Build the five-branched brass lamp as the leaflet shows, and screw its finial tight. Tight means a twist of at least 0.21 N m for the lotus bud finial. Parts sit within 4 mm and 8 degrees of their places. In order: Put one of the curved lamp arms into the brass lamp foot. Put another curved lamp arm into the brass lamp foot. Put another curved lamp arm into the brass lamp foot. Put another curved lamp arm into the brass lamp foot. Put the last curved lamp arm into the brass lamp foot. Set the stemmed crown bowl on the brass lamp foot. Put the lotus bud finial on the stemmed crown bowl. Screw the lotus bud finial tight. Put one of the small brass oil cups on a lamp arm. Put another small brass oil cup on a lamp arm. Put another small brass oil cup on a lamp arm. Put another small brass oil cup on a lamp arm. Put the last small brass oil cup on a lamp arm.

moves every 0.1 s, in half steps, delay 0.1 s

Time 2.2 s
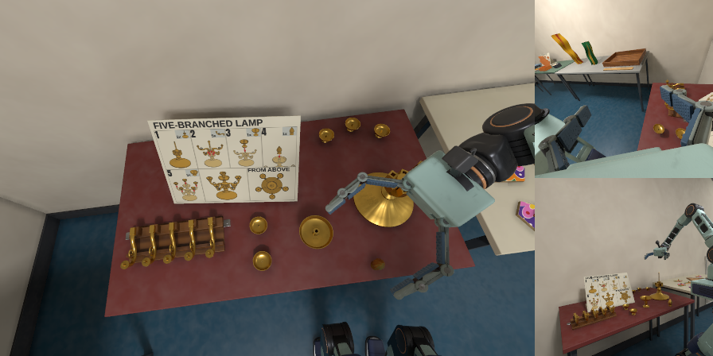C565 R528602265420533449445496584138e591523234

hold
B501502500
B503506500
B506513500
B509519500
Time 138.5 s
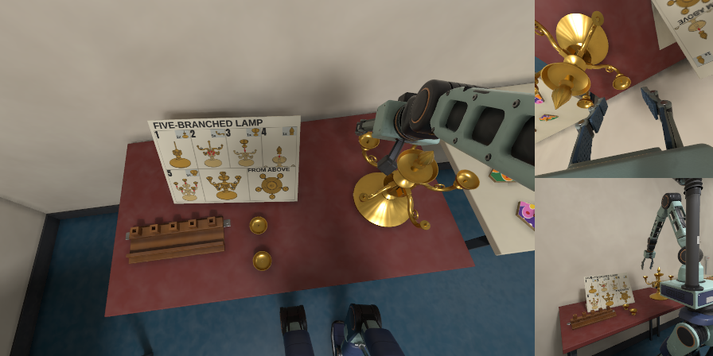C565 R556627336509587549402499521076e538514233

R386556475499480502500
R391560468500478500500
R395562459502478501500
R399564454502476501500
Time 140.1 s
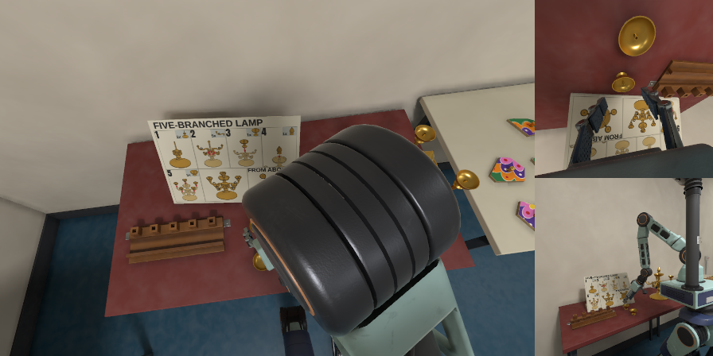C565 R486683297470580552414500450076e507538260

R498506499
R500502500500500500500
hold
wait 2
R498516506
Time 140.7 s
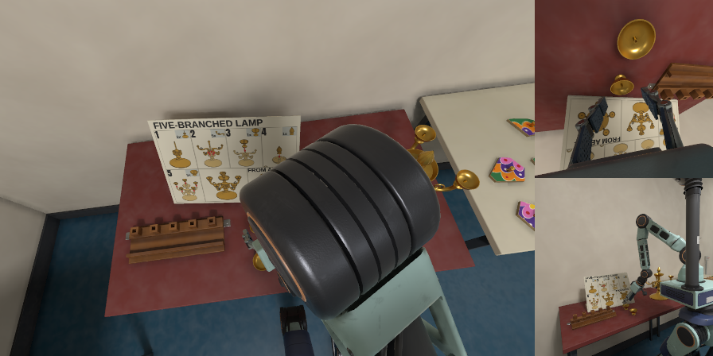C565 R485684296469580552414500449076e506540261

R495532511
R493544515
R493542515
R495532509
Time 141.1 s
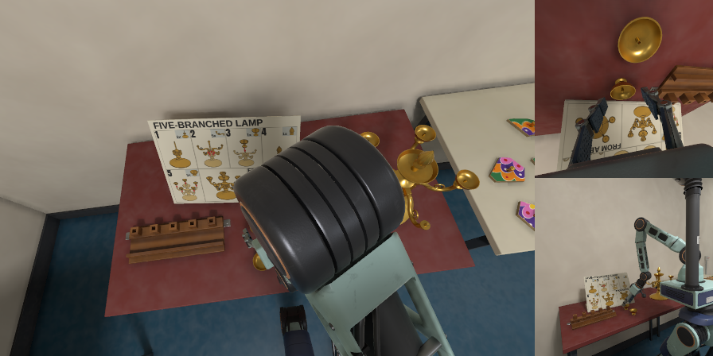C565 R484691299469580552414500449076e503549267

R497516503
R497504501
hold
R500500500
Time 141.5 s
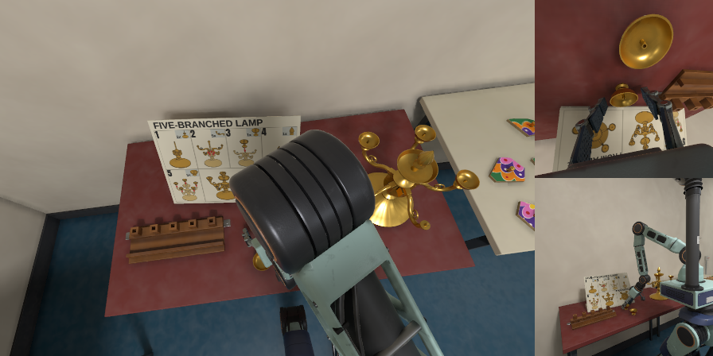C565 R483694300469580552414500449076e502551268

R500500500500500500460
R500500500500500500460
R500500500500500500460
R500500500500500500460
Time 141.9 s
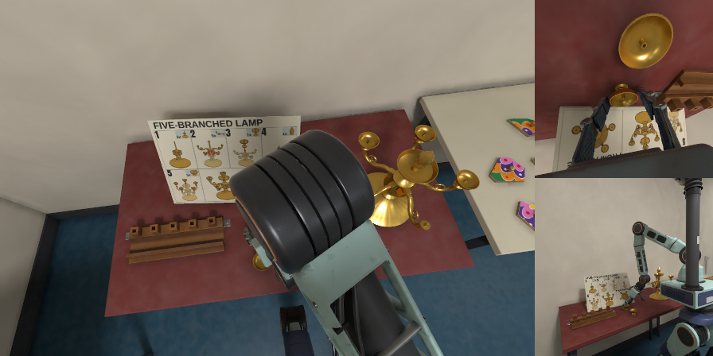C565 R483694300469580552414500449058e502551268

R500500500500500500460
R500500500500500500490
R500500500500500500490
R500500500500500500490
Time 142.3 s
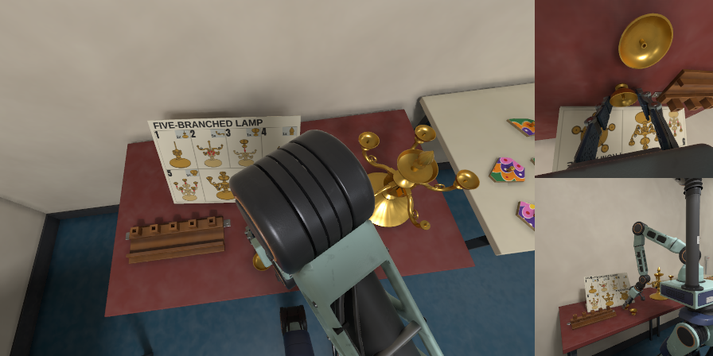C565 R483694300469580552414500449053e502551268

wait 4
R504480501500498500500
R510458503502496501500
R527434513504488501500
R547418523508478502500
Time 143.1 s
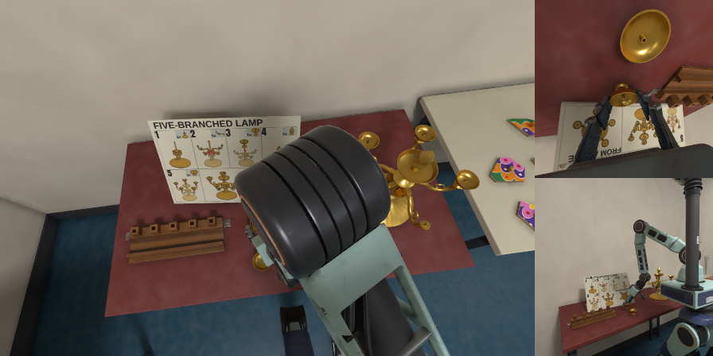C565 R484690300468580552415500448053e505547266

R566412529507472504500
R575416528506474506500
R578414524505480504500
R581406523505484504500
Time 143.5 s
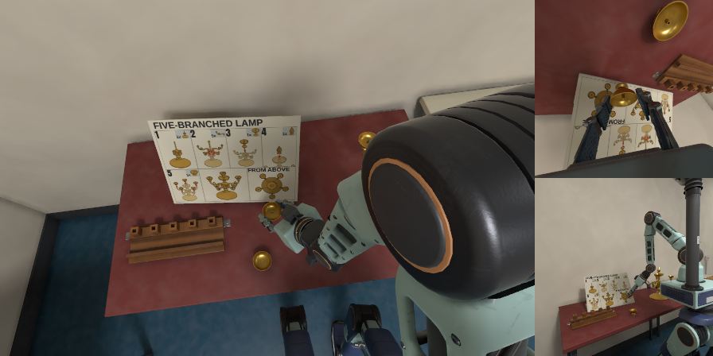C565 R497672306458576549425501434053e528532262

R581402517502490501500e577436409
R582406513501496498500
R587410508499502496500
R597416505497504495500
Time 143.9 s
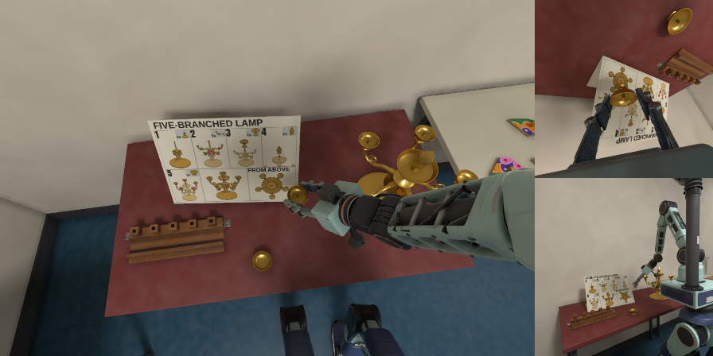C565 R515652309454575547431503428053e545518243

R604434501495502494500
R612456497494502494500
R617484494494500494500
R607510493495498494500
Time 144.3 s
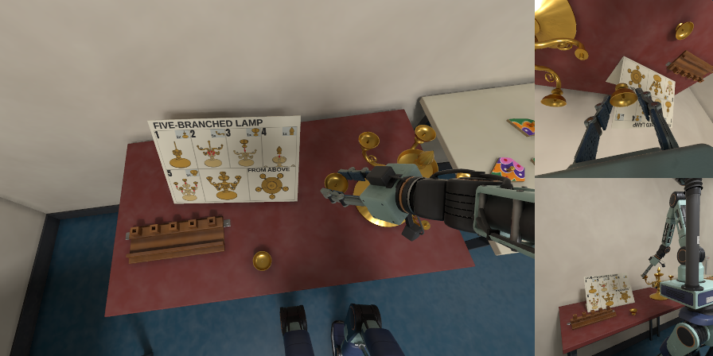C565 R538637310458578546430504429053e550512228

R575528496497500495500
R543534497
R517528499499500497500
R504516499
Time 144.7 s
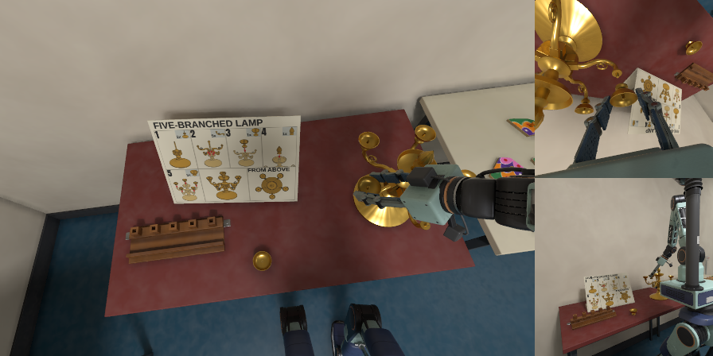C565 R555641309460581544430505429053e555515233

R500506500
hold
hold
hold
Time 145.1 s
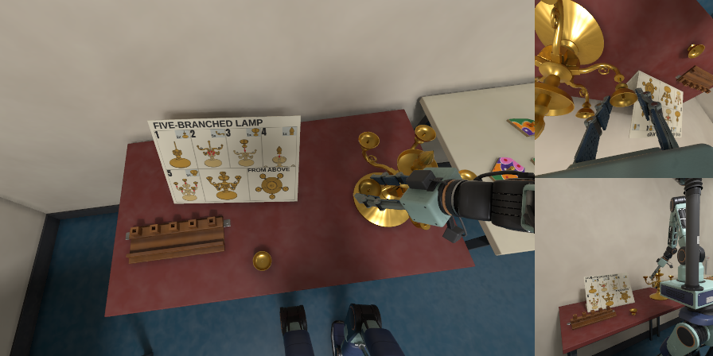C565 R555644308461581544430505428053e556515235

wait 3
R502504501
R504510501502500501500
R504512501
R501512498
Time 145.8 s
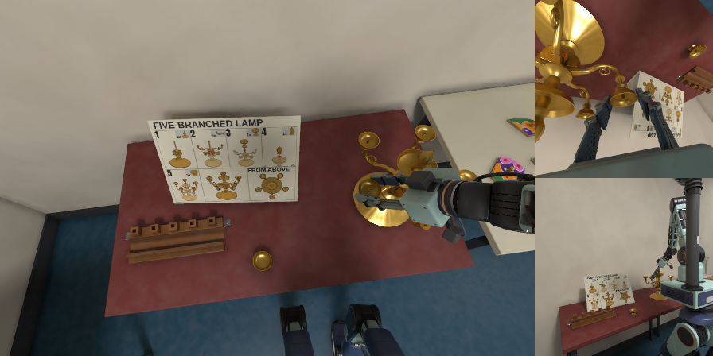C565 R556645309461581544430505428053e556516236

R501512498
R500512500
R500510500
R500510500
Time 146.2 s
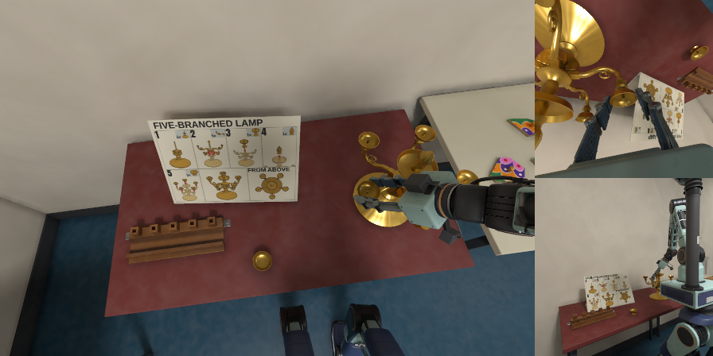C565 R556648309461581544430505428053e557517239

hold
hold
hold
R500504500
R502508501
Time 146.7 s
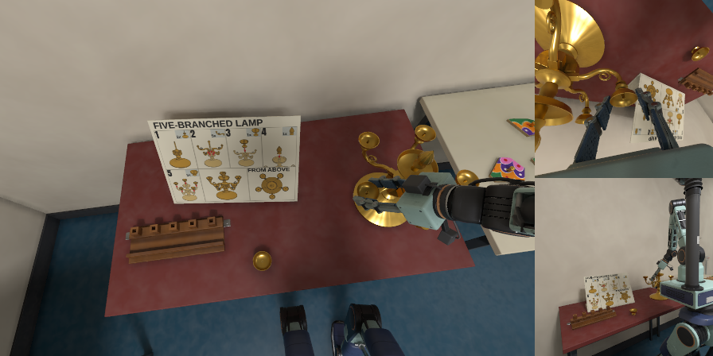C565 R556649309461581544430505428053e558518240

R502508501
R500504500500500500522
hold
hold
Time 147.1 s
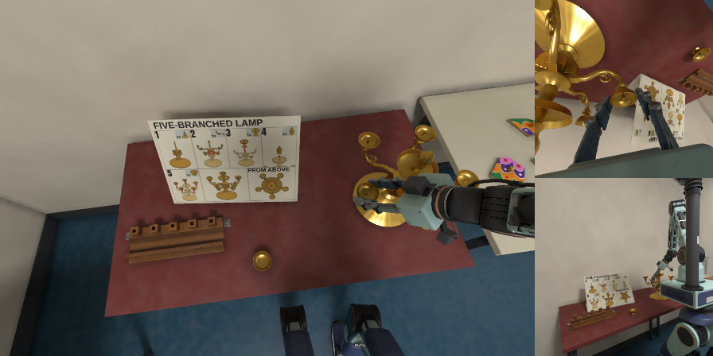C565 R556650309461581544430505428056e558518241

hold
hold
hold
R504484495
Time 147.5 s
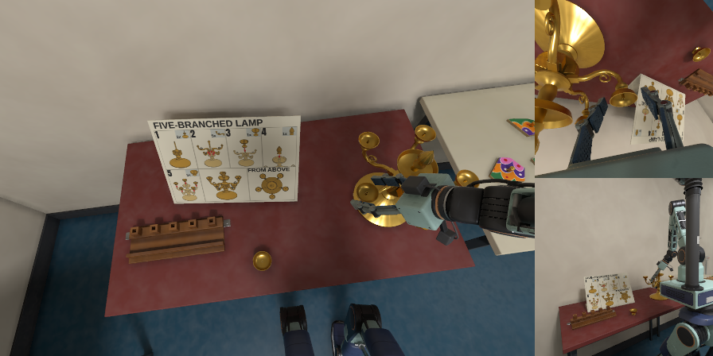C565 R556650309461581544430505428076e558518241

R505466491500496500500
R493450483500478500500
R475450473497458501500
R447470463497442503500
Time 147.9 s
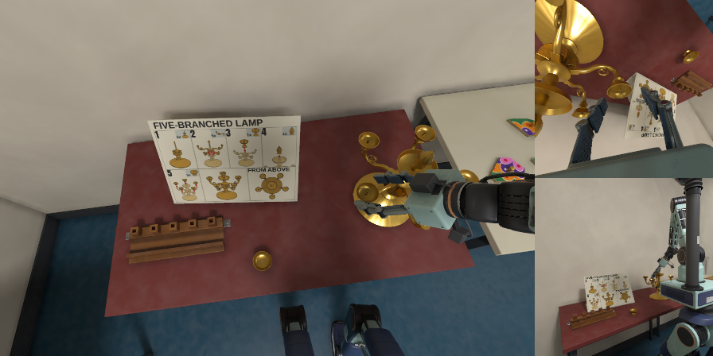C565 R555642306456581540439505421076e557516236

R421496452498438506500
R403526449500448508500
R396546449501460511500
R398560451501472511500
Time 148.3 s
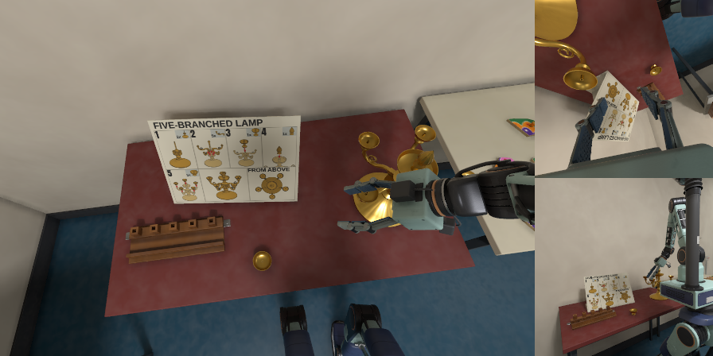C565 R538643296441579518474503403076e555516237

R402564453500480508500
R404568453499484504500
R405570454498484499500
R407574454499486497500
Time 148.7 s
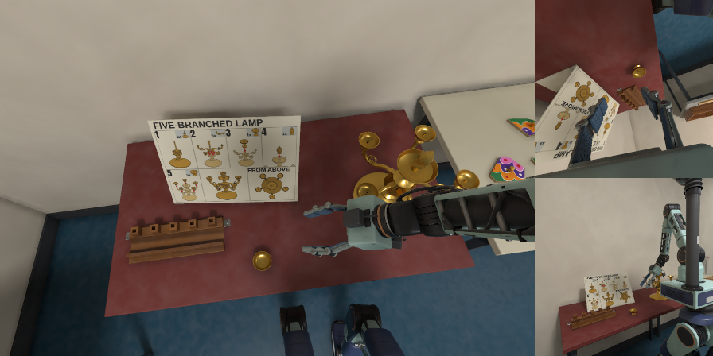C565 R516658285435576508490502401076e554521249

R411576458499488496500
R418578462498490493500
R426576469499490491500
R446564479500494494500
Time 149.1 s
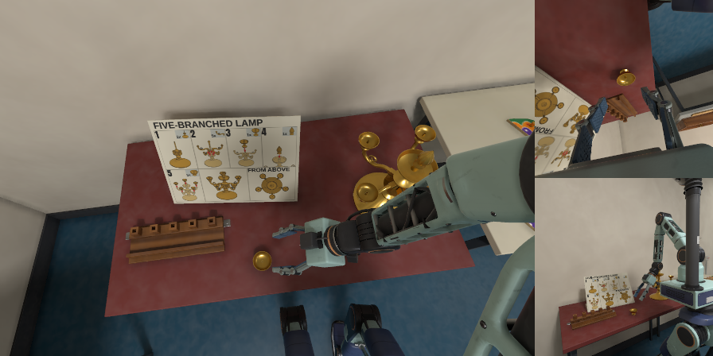C565 R497675276438578501499500400076e549531264

R468546488501498496500
R487526496
R494514500
R497506501500500500500
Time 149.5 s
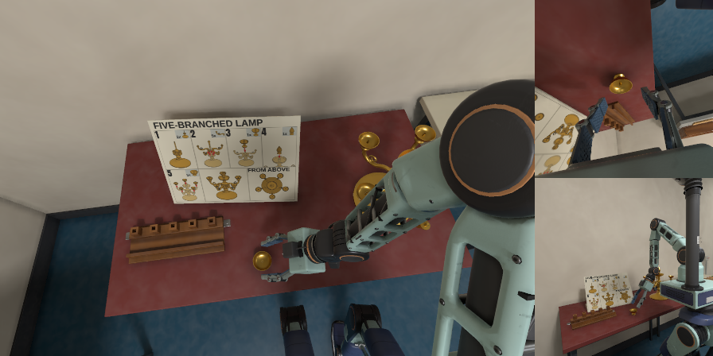C565 R491684274440580499501500400076e544540273

hold
hold
hold
hold
R496516501
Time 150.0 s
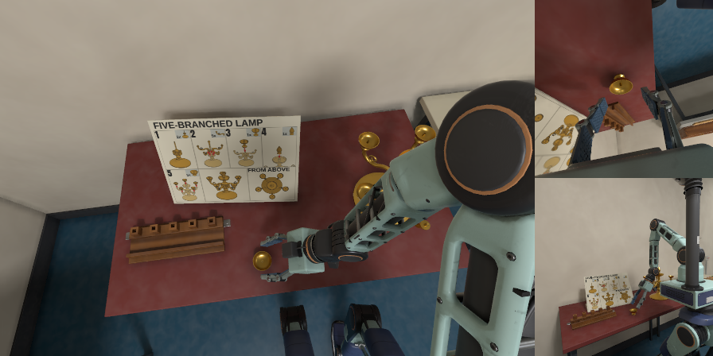C565 R491684274440580499501500400076e544541273

R491534503
R488544505
R487544502
R489530501
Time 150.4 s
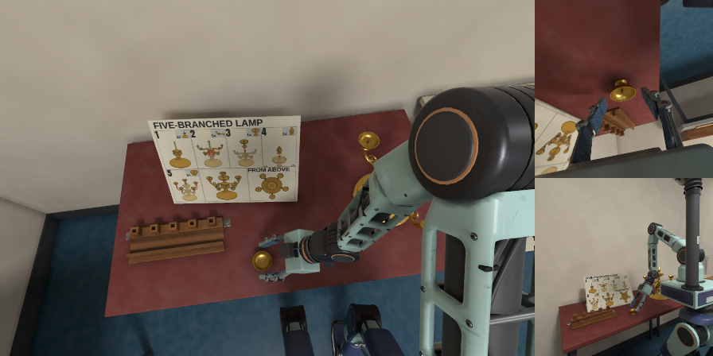C565 R489691274440580499501500400076e542547278

R496516501
R499504502
hold
hold
R500500500500500500460
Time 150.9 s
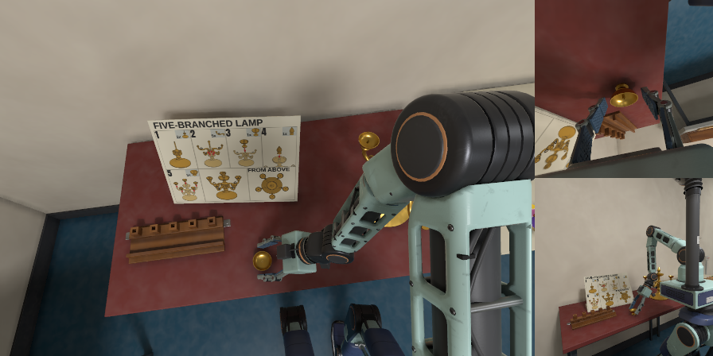C565 R487694275440580499501500400076e540552281

R500500500500500500460
R500500500500500500460
R500500500500500500460
R500500500500500500460
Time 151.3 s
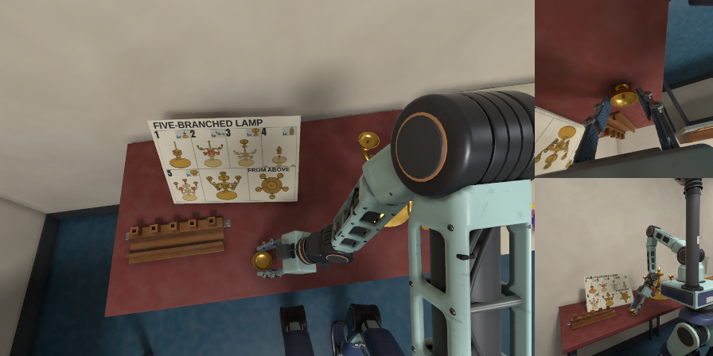C565 R487694274440580499501500400054e540552281

R500500500500500500490
R500500500500500500490
R500500500500500500490
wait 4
R502482501
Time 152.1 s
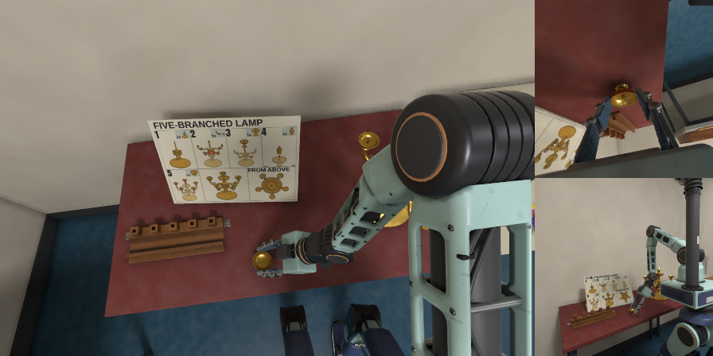C565 R487694274440580499501500400054e540552281

R508460500
R530434505499504502500
R555420511501506504500e547424437
R581418517501510504500e551426430
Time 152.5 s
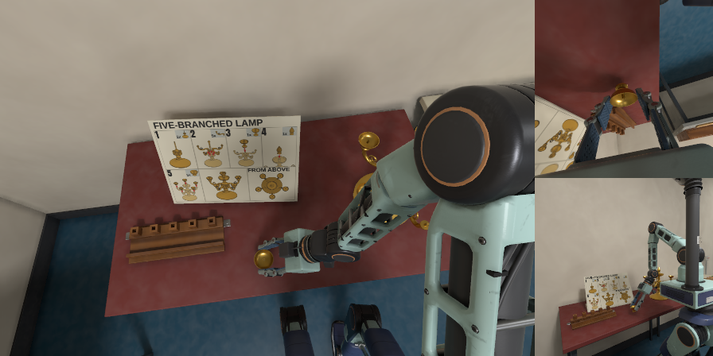C565 R490686275440580500500500400054e544544275

R595426519499514504500e552434428
R602432521499516504500
R605438518499518504500
R606438516499520502500
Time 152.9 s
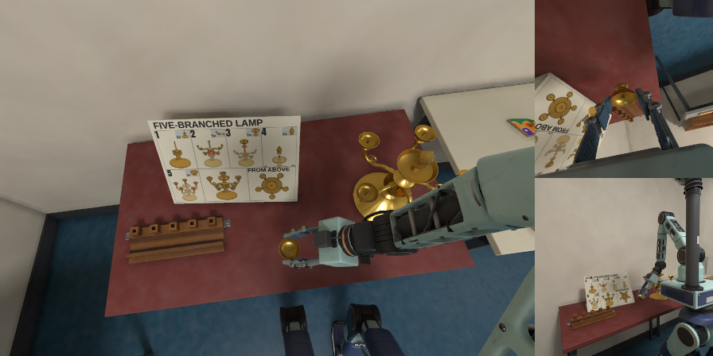C565 R510670279438578507490501400054e555529259

R606436516500524500500
R605434514501526498500
R603434511499530496500
R605432512497534495500
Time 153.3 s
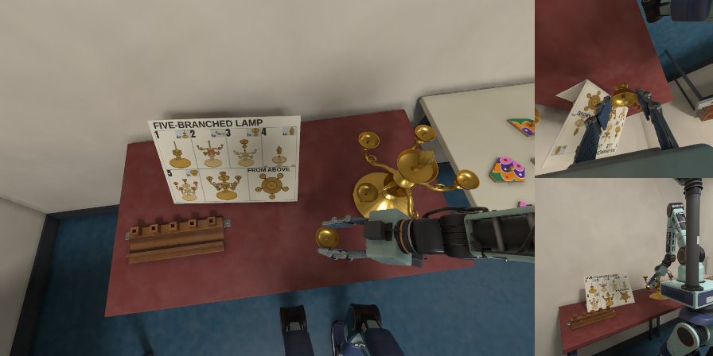C565 R533656283440578518473502404054e559519243

R606432510497536495500
R608438509499540497500
R615446508499544497500
R619462508500546500500
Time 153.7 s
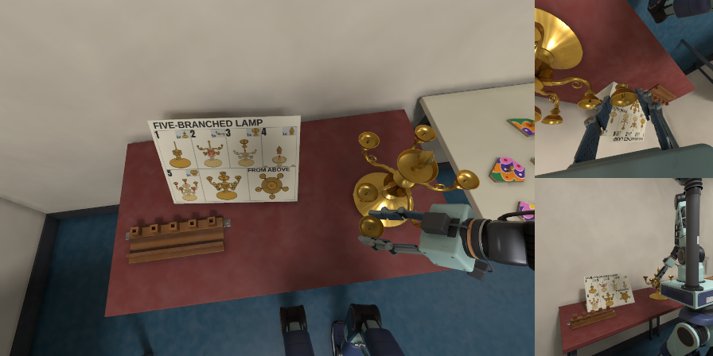C565 R556641285449580533448502415054e557513227

R618480510502548501500
R612506510506544502500
R600524510506540502500
R569534507506528502500
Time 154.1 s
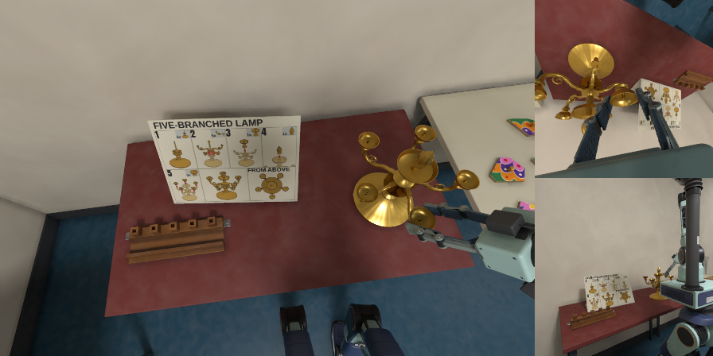C565 R583637287464578551420502440054e563514227

R536532505504516501500
R514522502
R504514501
R500506500
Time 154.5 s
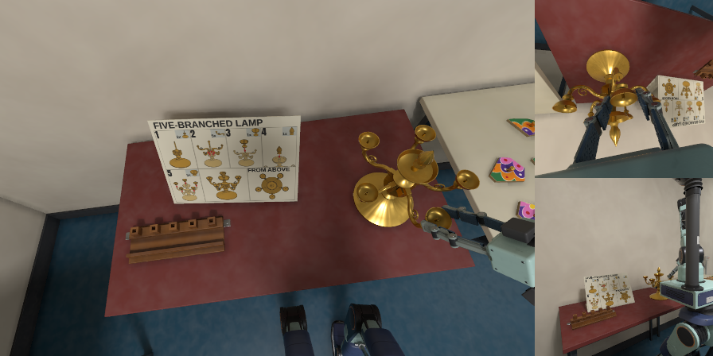C565 R591643288468577556414502449054e568516231

R500502500
hold
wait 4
R503504499
R503508497
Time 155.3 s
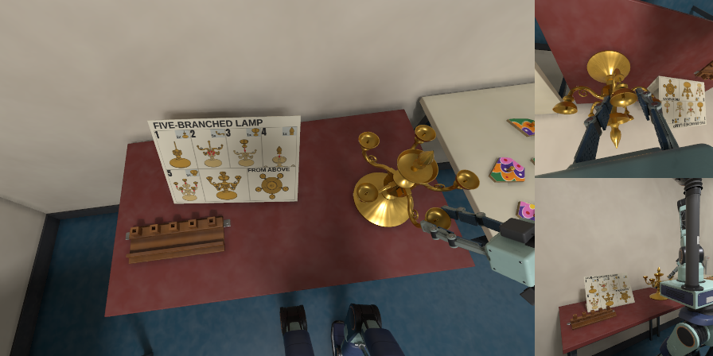C565 R591644288469577556414503449054e568517232

R503510499501500498500
R500510500
R500510500
R500512500
